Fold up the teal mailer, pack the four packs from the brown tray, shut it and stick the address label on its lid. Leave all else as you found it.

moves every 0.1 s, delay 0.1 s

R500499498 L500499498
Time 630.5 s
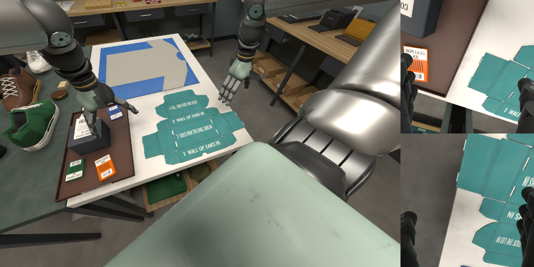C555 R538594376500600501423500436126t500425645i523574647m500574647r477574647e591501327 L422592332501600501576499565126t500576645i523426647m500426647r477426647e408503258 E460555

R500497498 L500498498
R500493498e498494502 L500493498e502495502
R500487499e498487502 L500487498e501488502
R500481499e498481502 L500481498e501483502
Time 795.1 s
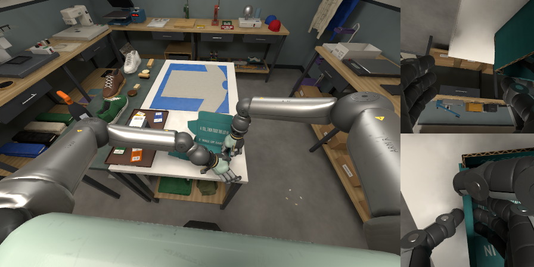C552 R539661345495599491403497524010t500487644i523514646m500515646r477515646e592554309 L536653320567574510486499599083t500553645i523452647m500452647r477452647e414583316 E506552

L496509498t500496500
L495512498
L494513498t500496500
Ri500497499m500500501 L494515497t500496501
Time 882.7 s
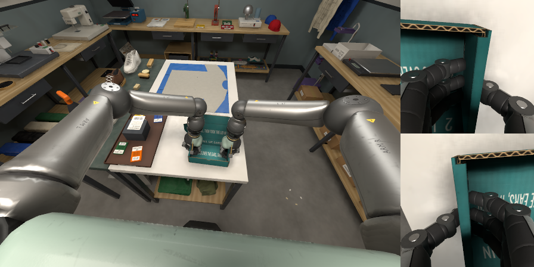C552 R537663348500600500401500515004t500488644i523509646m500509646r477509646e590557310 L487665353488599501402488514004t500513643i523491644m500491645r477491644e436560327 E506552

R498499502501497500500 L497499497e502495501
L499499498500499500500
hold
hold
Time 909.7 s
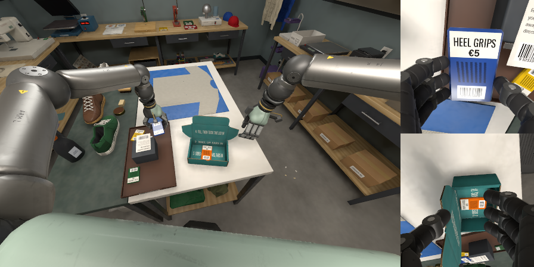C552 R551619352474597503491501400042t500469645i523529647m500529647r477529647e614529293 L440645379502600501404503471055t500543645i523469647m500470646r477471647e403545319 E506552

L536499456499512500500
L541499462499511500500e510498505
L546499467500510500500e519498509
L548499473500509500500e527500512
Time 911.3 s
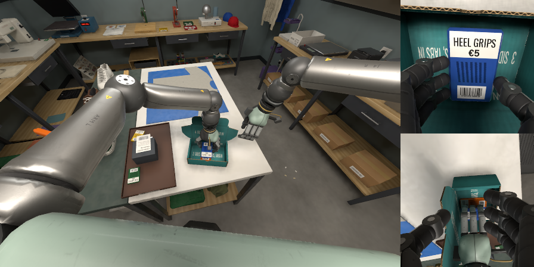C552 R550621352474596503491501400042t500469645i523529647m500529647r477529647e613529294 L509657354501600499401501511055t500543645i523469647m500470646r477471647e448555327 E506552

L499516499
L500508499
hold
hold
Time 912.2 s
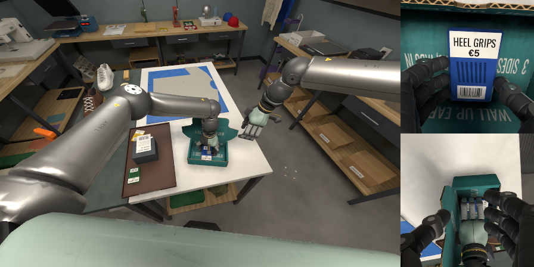C552 R550621352474597503491501400042t500469645i523529647m500529647r477529647e613529294 L510667354501600500401501511055t500543645i523469647m500470646r477471647e450561326 E506552

hold
L498499499
hold
hold
Lt500493499i500503499m500504499r500504499
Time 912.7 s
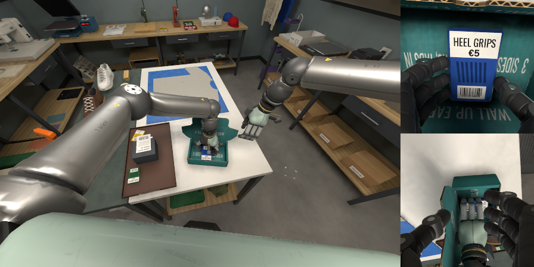C552 R550621352474597503491501400042t500469645i523529647m500529647r477529647e613529294 L509667355501600500401501511056t500544645i523469646m500470647r477471647e450561326 E506552

Lt500499500i500501500m500501500r500501500
Lt500501500i500499500m500499500r500499500
Lr500499500
Lt500501500i500499500m500499500r500499500
Li500498500m500498500r500498500
Lt500504500i500496500m500496500r500496500
Li500495500m500495500r500495500
Lt500502500i500493500m500493500r500493500
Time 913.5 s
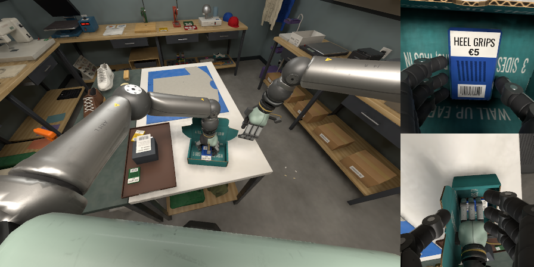C552 R550621352474597503491501400042t500469645i523529647m500529647r477529647e613529294 L509667355501600500401501511061t500546645i523467647m500467647r477468647e450561326 E506552

Lt500499500i500494500m500493500r500492500
L499498499t500498500r500494500
Lt500497500
L499492499t500496500
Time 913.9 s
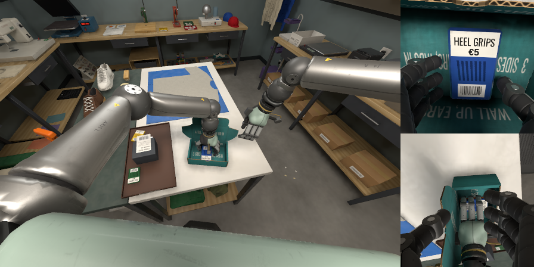C552 R550621352474597503491501400042t500469645i523529647m500529647r477529647e613529294 L509667355501600500401501511069t500547645i523460647m500460647r477460647e450560326 E506552

L499482499t500496500
L498471499
L496464499
L487462498
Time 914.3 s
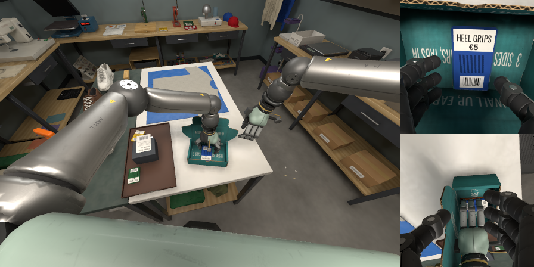C552 R550621352474597503491501400042t500469645i523529647m500529647r477529647e613529294 L510662355501600500401501511067t500544645i523459647m500459647r477459647e448556327 E506552

L471467497e472472502
L457477496e461473500
L449490494e455484497
L446498494e454494494
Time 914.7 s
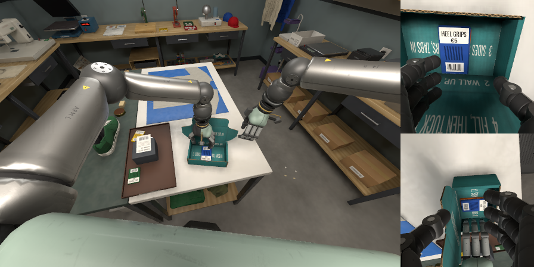C552 R550621353474596503491501400042t500469645i523529647m500529647r477529647e613529294 L499647354501600500401501511066t500543645i523459647m500459647r477459647e435545328 E506552

L446499496500501500500e453494491
L447499499
L448499504499501500500
L448500511
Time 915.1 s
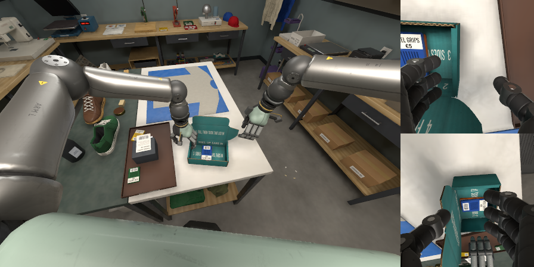C552 R551620352474597503491501400042t500469645i523529647m500529647r477529647e614529294 L479645352502600500401502512066t500543645i523459647m500459647r477459647e415541324 E506552

L450501518500500499500
L453500522500500499500
L452500524
L453500523
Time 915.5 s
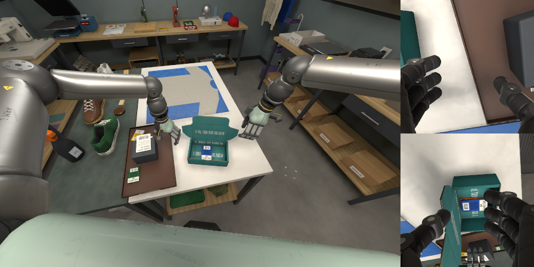C552 R551620353474597503491501400042t500469645i523529647m500529647r477529647e614529294 L454645360503600500401503512066t500543645i523459647m500459647r477459647e401541318 E506552

L453500523500501500500
L454500524
L453500524
L454500523e500501501
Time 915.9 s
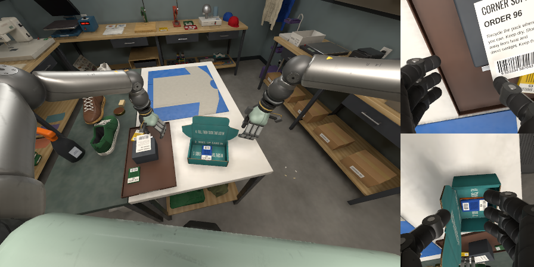C552 R551620352474597503491501400042t500469645i523529647m500529647r477529647e614529294 L434646370503600499401504513066t500543645i523459647m500459647r477459647e395542314 E506552

L453499523501500500500e506500503
L454500523
L454501524500501500500
L462508520
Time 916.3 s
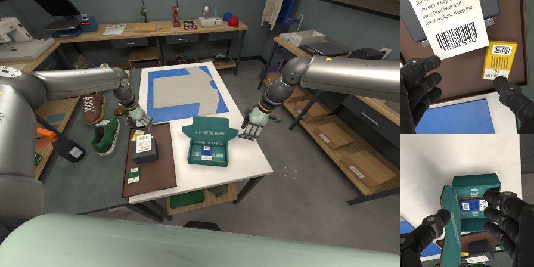C552 R551621352474597503491501400042t500469645i523529647m500529647r477529647e614529294 L413647381504600499401504513066t500543645i523459647m500459647r477459647e395543315 E506552

L475521513501500500500
L486529506
L495528501
L500520498
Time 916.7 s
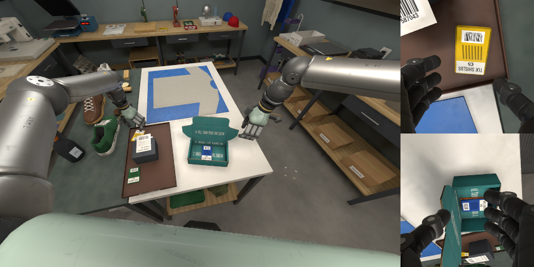C552 R551620352474597503491501400042t500469645i523529647m500529647r477529647e614529293 L401655387504600499401505514066t500543645i523459647m500459647r477459647e402551318 E506552

hold
L501501498
L500499498500500500500
hold
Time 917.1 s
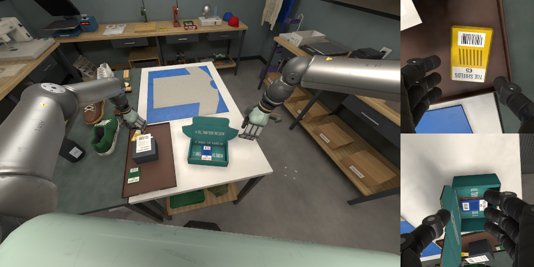C552 R551620352474597503491501400042t500469645i523529647m500529647r477529647e614529294 L401660388504600500401504514066t500543645i523459647m500459647r477459647e403555319 E506552

hold
Re497505501 L502506498500499501500t500503500i500497500m500497500r500497500e506513502
L503514498e509520502
L502518497500499501500e511519502
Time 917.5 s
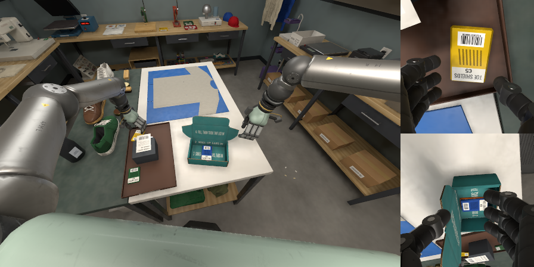C552 R551619353474597503491501400042t500469645i523529647m500529647r477529647e614528293 L401660388504600500401504513067t500543645i523459647m500459647r477459647e404556319 E506552

L501515498e513515503
L501512498
L501508498
L501503498
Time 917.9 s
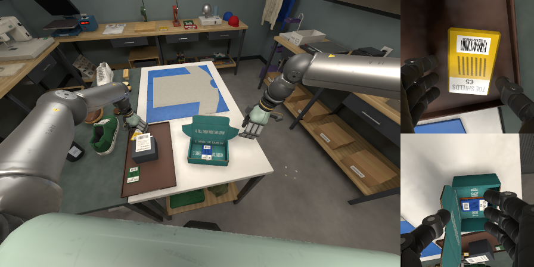C552 R551618352474597503491501400042t500469645i523529647m500529647r477529647e614528293 L401667387503600499401503512071t500545645i523457647m500457647r477457647e407561320 E506552

hold
hold
hold
L500501498
L500502498
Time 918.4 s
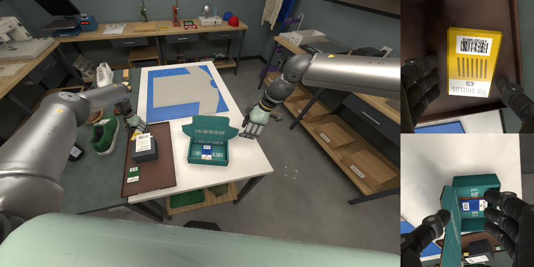C552 R551619352474597503491501400042t500469645i523529647m500529647r477529647e614528293 L401668388503600500401503513072t500546645i523457647m500457647r477457647e407562320 E506552

L501502497
Lt500500501
hold
L500502497r500499500
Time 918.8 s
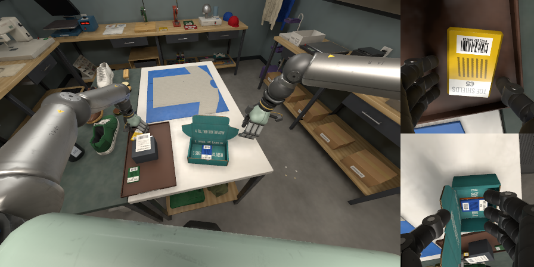C552 R551619353474597503491501400042t500469645i523529647m500529647r477529647e614528294 L401668388502600500401502512072t500546645i523457647m500457647r477457647e408562320 E506552

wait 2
Lt500496500i500504500m500504500r500504500
Lt500495500i500505500m500505500r500505500
Li500505500m500505500
L501503497t500495500i500505500m500505500r500505500
Lt500495500i500505500m500505500r500505500
